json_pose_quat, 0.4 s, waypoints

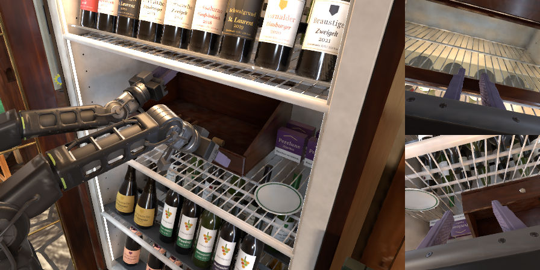R 565 -193 1321, 72 1 -69, -1 100 0, 75. L 676 58 1505, 95 1 30, -1 100 0, 30. Camera -18 -616 1808, 68 54 -50, 63 -78 1
{"right": {"position": [0.565, -0.193, 1.321], "rotation": [0.391, -0.004, 0.920, 0.003], "gripper": 0.075}, "left": {"position": [0.676, 0.058, 1.505], "rotation": [0.807, -0.003, 0.590, 0.006], "gripper": 0.030}}

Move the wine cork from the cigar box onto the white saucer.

{"right": {"position": [0.624, -0.142, 1.317], "rotation": [0.389, 0.006, 0.921, -0.006], "gripper": 0.072}, "left": {"position": [0.644, 0.093, 1.460], "rotation": [0.783, -0.042, 0.619, 0.053], "gripper": 0.053}}
